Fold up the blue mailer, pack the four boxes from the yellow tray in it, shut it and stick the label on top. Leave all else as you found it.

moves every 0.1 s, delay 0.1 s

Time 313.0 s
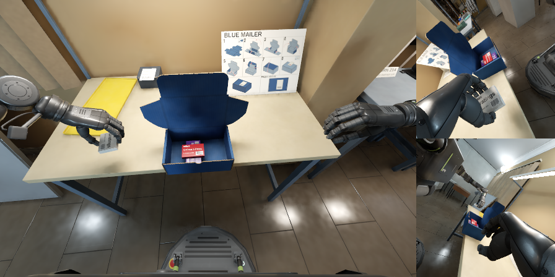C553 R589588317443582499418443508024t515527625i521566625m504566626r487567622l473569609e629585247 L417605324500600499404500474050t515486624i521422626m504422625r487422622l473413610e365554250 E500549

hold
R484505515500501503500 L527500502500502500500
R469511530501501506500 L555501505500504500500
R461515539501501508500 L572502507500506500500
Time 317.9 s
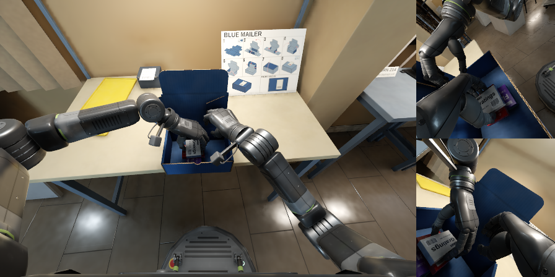C553 R501607341472584546456446571026t515527625i521567625m504568626r487566622l473569609e578623262 L485624331501600500400501492050t515487624i521422625m504422625r487422622l473411609e395568292 E500549

Rr500502500
hold
R501500500m500499500 Lt500487499i499508499r501502500l500499500
R506500496499497502500r500503500 L498502499t500494500i499503500m500502500r500501500
R514499491498492503500 L498500499t500501500i500499500m500499500r500499500
R521499488497488504500 Lt500501500
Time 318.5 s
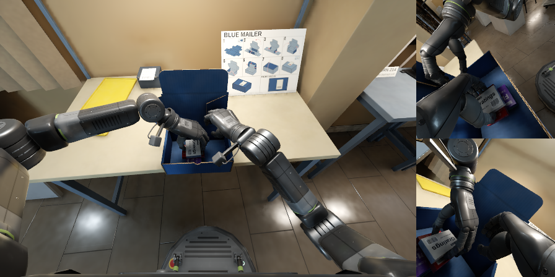C553 R503607340469584545455446571025t515527625i521567625m504566625r488567621l473569609e580622262 L485624331501600500400501492050t515487624i520422626m504422625r488422622l473411609e395568292 E500549

R523498486496486505500m500501500r500502500l500501500 L499499500t500502500i501498500m500498500r500498500l500499500
R519498483496488504500t500498500i500503501m500504500r500503500l500503500 L498485497t500502500i500498500m500498500r500497500l500498499
R513497480495490501500r500502500 L495464494t500499500i501500500m500501500r500501500l500501500
R503497478495494498500i500502500m500504500r500501500 L483452492500500497500m500508500r500508500l500506500
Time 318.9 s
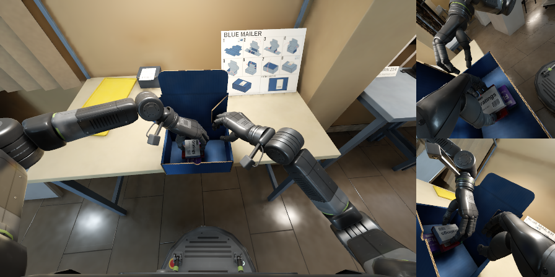C553 R510607334458584534446447565027t515526625i521568626m504568625r488570621l473571609e596616259 L484620330500600500400500492055t515490624i521419626m504420625r488420622l473411609e394567292 E500549

R495497477495497495500m500503500 L469457492500500493500t500499500i500501500m500512500r500512500l499509500
R487499476495498492500 L452471493500499488500i499500500m500512500r500511500e460494460
R484500478495497490500 L441484495500499484500t500493500i499504500m500498500r500501500l500509499e458501450
R482503486495493488500m500499500 L435493496499499482500t500499500i500501500m500497500r500501500l500502500e461505445
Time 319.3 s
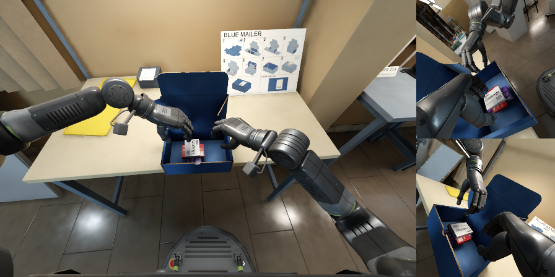C553 R508606325463589527439455566030t515525625i521569625m504571625r488570621l473572609e598614260 L471606327512599501401512491047t515488624i521420625m504432625r488432622l472421609e383562283 E500549

R482505496495489488500 L434496497499500482500t500494500i500506500m500502500r500502500l500503500e469506448
R482507503494486488500m500498500 L435497498500500482500t500491500i500510500r500503500l500505500e476503453
R482508506494485488500 L436497500500499481500t500488500i500511500l500504500e483501461
R482509508495485488500 L445498509501497479500t500494499i500502499m500502499l500506500
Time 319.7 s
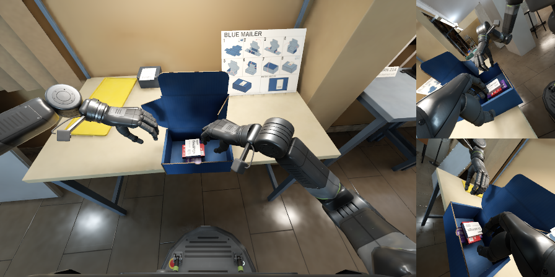C553 R501609323476596515423471558030t515525625i521569625m504570625r488570621l473572609e593611271 L447604326536593501407536490035t515480624i521428626m504432626r488433622l472427609e371563262 E500549

R481509508495485489500 L456499521502495477500t500501500i500501500m500501500l500501500
R482509507495485489500 L475502534502492477500t500497500i500502500l500503500
R483509507495486489500 L490504545503490477500m500501500e518537520
R487512505497489492500 L502505549503491478500t499500500i500501500m499500500l500501500e528548527
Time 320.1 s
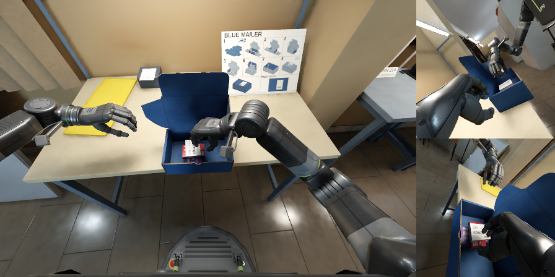C553 R494613326490599505410489541029t515525625i521569625m504569625r488570621l473572609e585605284 L432603336563577507424563485028t515476624i521432625m504434625r488433622l472430609e370568257 E500549

R493515503498494496500 L508507548503492478500t499500500i500501500m500500499l500501500e537553531
R499516500 L521506536502499482500t500496499i500503499m500501499e542545534
R501515499 L534505522501507486500t500498500i500501500m501500500e545535536
R501511498 L533502509501510492500t501497500i500502500m500501501e535521528
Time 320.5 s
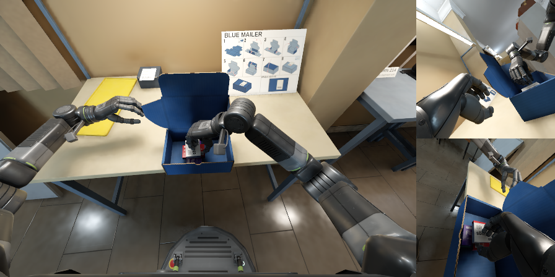C553 R492620326495600501406495535029t515525625i521569625m504569625r488570621l473572609e581604287 L437605353581556514446582483023t515473624i521435625m504434624r488433622l472431609e383586268 E500549

R501505499 L518500503t501494499i500503499m500501500e518509515
Lt500500501i500499500m500499500
Lm500499500
Lt499504501
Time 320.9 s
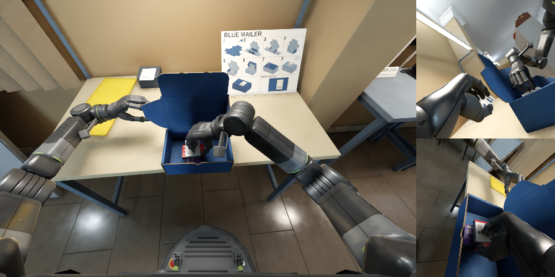C553 R491621327494600502406494535029t515525625i521569625m504569625r488570621l473572609e580605286 L443606355585552508449585488020t516470624i521436625m504434625r488433622l472431609e391592276 E500549

Ri499501501m500501501
Rm500502501
Ri499502501 L502498499
hold
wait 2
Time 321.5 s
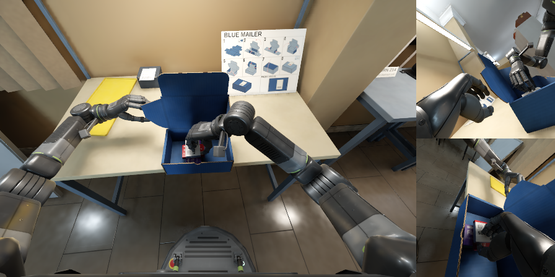C553 R491621327494600502406494535029t515525625i521568625m504569625r488570621l473572609e580605286 L443606355585552508449585488024t515473625i521434625m504434625r488433622l472431609e391592276 E500549

R502504500i500503500
R502505500
hold
Ri501503501m499502501
R502504499
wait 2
Rm500502501 L504498485497500505500e489503483
Ri500503501 L506497471494499510500e478504468
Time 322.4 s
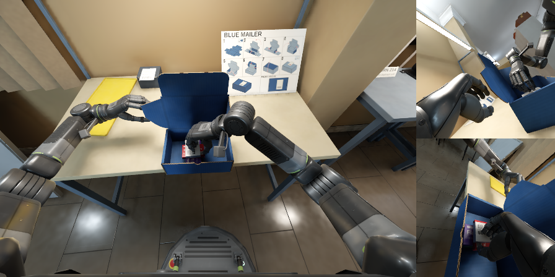C553 R491621327494600502406494535029t515525625i521569625m503569625r488570621l473572609e580605286 L443606354585553508448585487024t515473625i521434625m504434625r488433622l472431609e390592274 E500549

L507495467491496513500e473500462
L508494472491493514500e473491466
L510494477491490514500
L513495479491489513500
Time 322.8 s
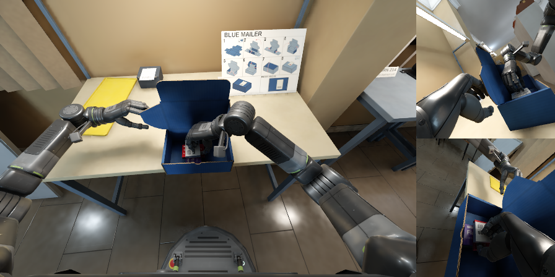C553 R491621327494600502406494535029t515525625i521569625m504570625r488570621l473572609e581605286 L445605343573568506436572474024t515473625i520435625m504434625r488433622l472431609e380589260 E500549

Ri500504501m501502501 L517496481491487512500i501498501
L520496482491486511500i501497501
Rm501501501 L522498483492485510500i501496501
L524500484494485508500i501495501
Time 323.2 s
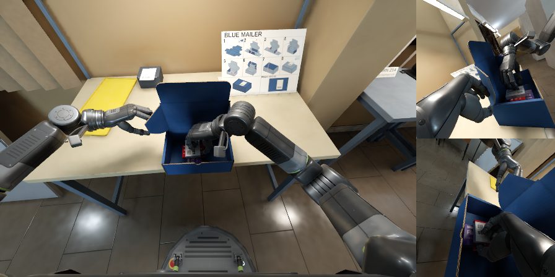C553 R491621327494600502406494535030t515525625i521569626m504570625r488570621l473572609e581605286 L450604337561579509431558456023t515473625i521436625m504434625r488433622l472431609e373582254 E500549

L524501487496485507500
L523501490497485507500
L521501493499486506500
L519500495500487504500
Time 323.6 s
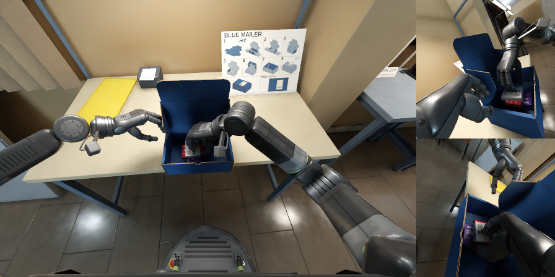C553 R491621327494600502406494535030t515525625i521569626m504570626r488570621l473572609e581605287 L458605332549586515437547438024t515473625i521434625m504434625r488433622l472431609e369573252 E500549

Rm499500500 L519501496501489504500
Rm499499500 L519501499502489505500
Ri500503500 L522502502503486507500i500501500
L523502506504483507500m500498501
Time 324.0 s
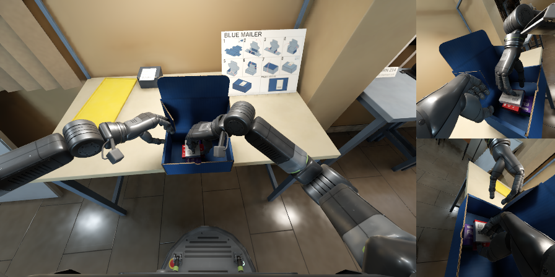C553 R491621327494600502406494535030t515525625i521569626m504570625r488570621l473572609e581605287 L465606331540589524446544428025t515473625i522432626m504435625r488433622l472431609e372577256 E500549

L524501510505482507500i499502500
L522500515504483507500
L521500519503485507500
L516500519502488506500
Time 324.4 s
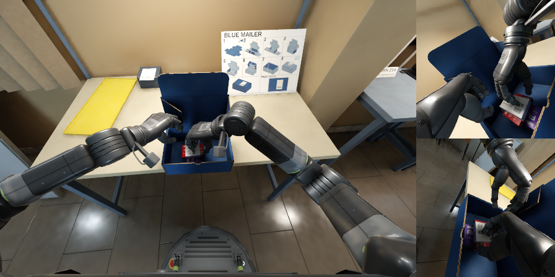C553 R491621327494600502406494535030t515525625i521570625m504570625r488570621l473572609e581605287 L473606334527590536458544421024t515473625i521433626m504435625r488433622l472431609e381589263 E500549

Rm501499501 L509500512m500498500
L504500505501498502500r500499500
Ri500502501
Lm501500500
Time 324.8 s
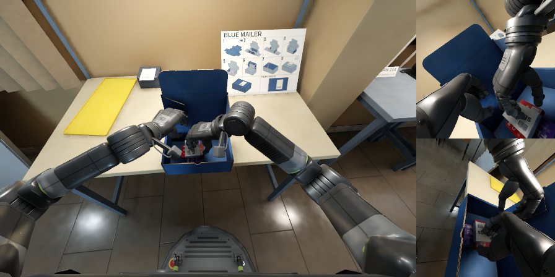C553 R491621327494600502406494535030t515525625i521571625m504570625r488570621l473572609e580605287 L476606339518590540464544418025t515473625i521434626m504433625r488434622l472431609e389596269 E500549

Lr500498500
Rm500499500
Ri500501500 Lm499501500
L500501501
Ri501500500
Ri500500501 Lr499498501
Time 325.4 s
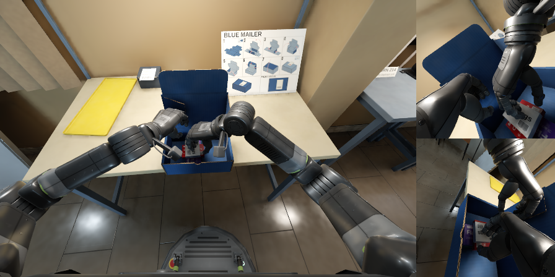C553 R491621327494600502406494535030t515525625i521570626m504569625r488570621l473572609e580605287 L476607339518590540464544418024t515473625i521434626m504434625r488434621l472431609e389596269 E500549

Rm499499500
Ri500499500
Rm499500500 L500499500
Rm500501500 L492499496498506497500r500499500
L481499491496513494500
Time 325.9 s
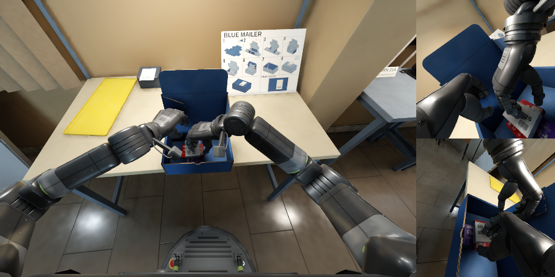C553 R491621327494600502406493535030t515525625i521570626m503568625r488570621l473572609e580605286 L476607339520590539462544419024t515473625i521434626m504434625r487433622l472431609e387595268 E500549

L473499487495518493500
L472497486495519492500
R503495498500504499500i500498500 L476496489497517492500r500501500
R505482497501509501500m501502501 L480497494498513493500m501499500e479461483
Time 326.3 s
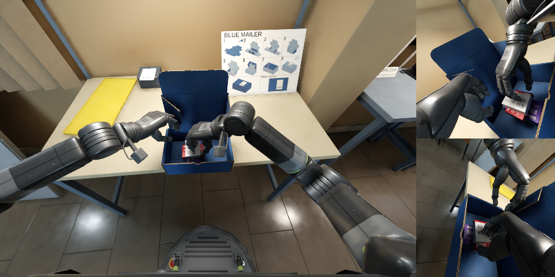C553 R491621327494600502407494535030t515525625i521570625m504569625r488570621l473572609e581605287 L467606334535589528449543426024t515473625i521434626m504434625r487432622l472431609e375583259 E500549

R506471497502512503500m501501500 L484497497498511495500e486466491
R506467497502513503500i500501500 L484497499499511496500e491474494
R506469498502513503500i500501500 L485497502500510496500m500499500e495488494
R505470499502512503500 L485498505500509495500e499501495
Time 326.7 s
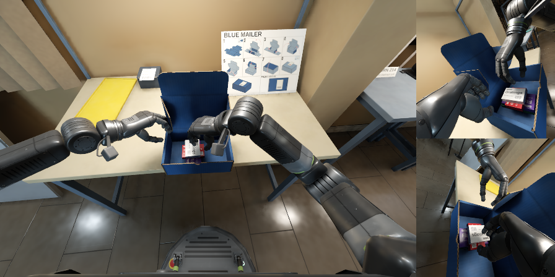C553 R493611326491600505414490549030t515525625i521569626m505570625r488570621l473572609e581604287 L460606332545587521441546434024t515473625i521434626m505434625r487433622l472431609e369569254 E500549

R505471500503512503500 L486498506500510496500e501510496
R506469502503514503500 L485498507501512496500e503516498
R510462507505518504500 L480498510502515494500
R513456511506522505500 L473502515503518493500t500504500i500496500m500496500r500496500l500496500
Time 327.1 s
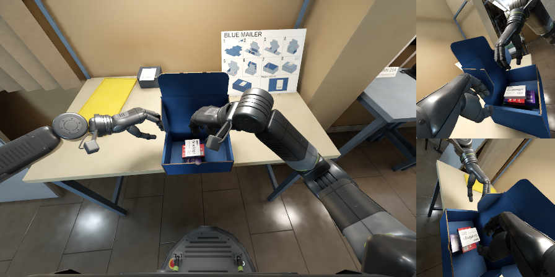C553 R495599327489599511425484564030t515525625i521569626m505570625r488570621l473572609e580602289 L454605335552584514435550443024t515473625i521434626m504433625r487433622l472431609e369572252 E500549

R514454514507524505500 L465510522503522495500t500509500i500490500m500491500r500490500l500490500
R514457515507523505500 L464519527503523497500t500514500i500485500m500486500r500489500l501488500
R512464513506520504500 L470522528503521500500t500517500i500483500m500484500r501487500l500483500
R511469511505518503500 L477523527502519501500t500515500i500486500m500486500r500486500l500486499
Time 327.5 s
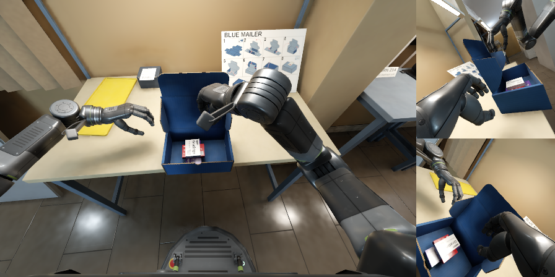C553 R501580333487596525452472583030t515525625i521569626m505570625r488570621l473572609e576594296 L440611345560580500424557468051t515486625i521419626m504420625r487422622l473417610e379584265 E500549

R510468510505517503500 L490520524501518504500t500499500i500502500m500502500r500499500l500501499
R510460511506520503500e489468520 L520517520498514508500t500499500i500502500m500501500r500498500l500499499
R511452512507522502500e491453524 L549513518496511512500t500504500i500497500m500496500r500495500l500497499
R510448515506523501500e495439525 L565510516495508514500t500513500i500487500m500487500r500487500l500491498
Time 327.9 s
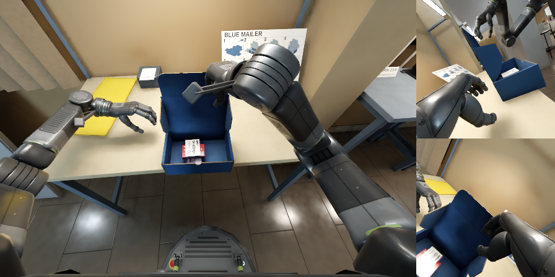C553 R504567338490594534474465590030t515525625i521569626m505570625r488570621l473572609e573588301 L441618352555583488417553482057t515489625i521418626m504418625r488417622l472413609e390585279 E500549

R507455522504520501500e499439519 L569508515495507514500t500514500i500486500m500486500r500486499l501492497
R503475532502513501500e503458510 L568508513496506514500i500491499l500493497
R501493534500506500500e503483503 L564509510496505513500
R501501523e502497501 L552513501497504510500r500499500l500499500
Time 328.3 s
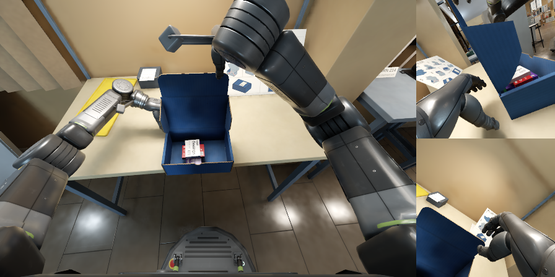C553 R506554350498592539496461592030t515525625i521569626m505570625r488570621l473572609e572565309 L470623358535591476406533489087t515504625i521403626m504402625r488401621l472402606e411582297 E500549

R501501508 L536514493498503507500l500499500
L517509492
hold
L500499499
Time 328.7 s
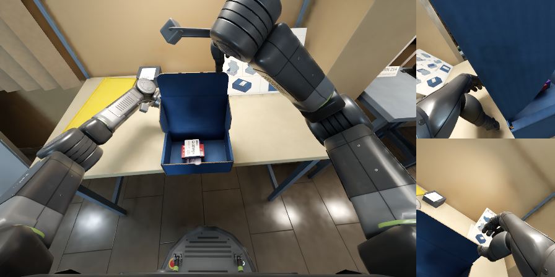C553 R506554352499592539496461592030t515525625i521569626m505570625r488570621l473572609e571565308 L479627356528592473404527491087t515504625i521402625m504402625r488401621l472401605e416583298 E500549

hold
hold
hold
L500498498
R501499498
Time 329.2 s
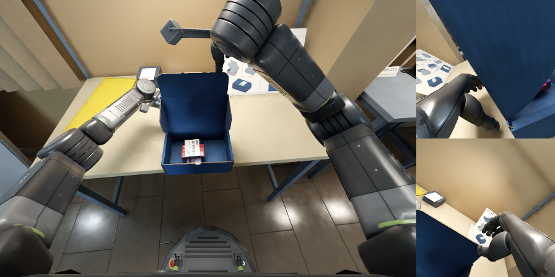C553 R506554352499592539496461592030t515525625i521569626m505570625r488570621l473572609e572565308 L479627356529592473404527491087t515504625i521402625m504402625r488401621l472401605e416583298 E500549

L500498498
hold
hold
R500510498 L500499496
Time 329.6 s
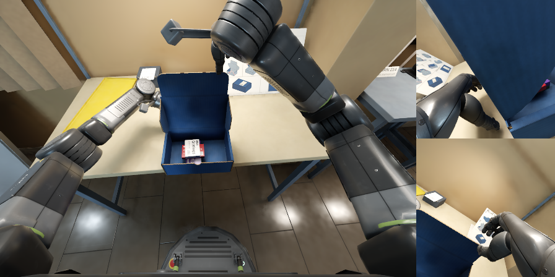C553 R506554352499592539496461592030t515525625i521569626m505570625r488570621l473572609e572565309 L479627356529592474404527491087t515504625i521402625m504402625r488401621l472401605e416583298 E500549

R500521497 L500499492
R500527497500499500500 L500500490500499500500
R500525497 L500500491e491500495
R500516498 L500500494
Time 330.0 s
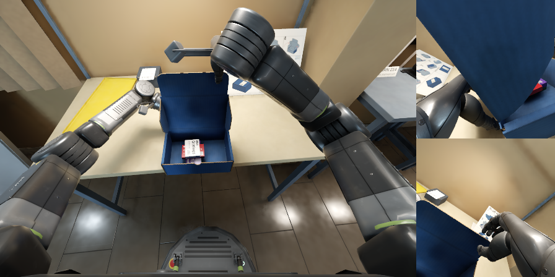C553 R506563352498592539495461592030t515525625i521569626m505570625r488570621l473572609e574572307 L479628353529592474404527490087t515504625i521402625m504402625r488401621l472401605e412584296 E500549

hold
R501500499
Rt500504500i500497500m499497500r500498500l500497500
Rt500507500i500494500m499495500r500496500l500495500
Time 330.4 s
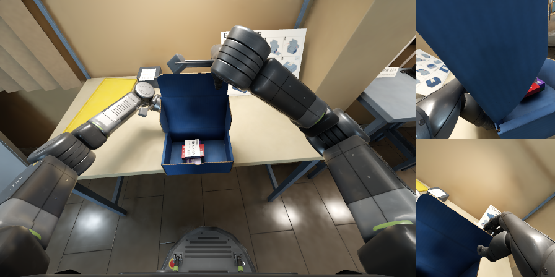C553 R506565352498592539495461592030t515525625i521569626m505570625r488570621l473572609e574573306 L479628353529592474404527490087t515504625i521402625m504402625r488401621l472401605e412584296 E500549

hold
Rt500506500i500494500m500495500r500496500l500495500
R500499499t500506500i500494500m500495500r500496500l500495500
Rt500506500i500494500m500495500r500496500l500495500
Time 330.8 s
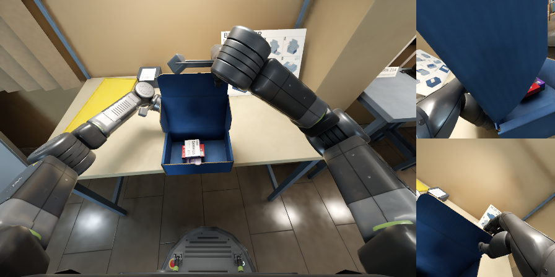C553 R506565352498592539495461592016t515532625i521562626m504564625r488566621l473566609e574573306 L479628353529592474404527490087t515504625i521402625m504402625r488401621l472401605e412584296 E500549

Rt500506500i500494500m500495500r500496500l500495500
Rt500506500i500494500m500495500r500496500l500495500
Rt500506500i500494500m500495500r500496500l500495500
Rt500502499i500498499m500495500r500496500l500495500
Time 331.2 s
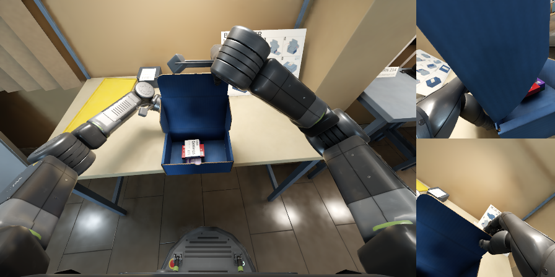C553 R506565352498592539495461592003t515539626i521556626m504557625r488560621l473559609e574573306 L479628353529592474404527490087t515504625i521402625m504402625r488401621l472401605e412584296 E500549

Rm500495500r500496500l500495500
Rt500505499i500496499m500499500r500494500l500494500
Rt501516495i499491498m501498498r500490500l500494500
Rt503526490i499486496m501495497r500496499
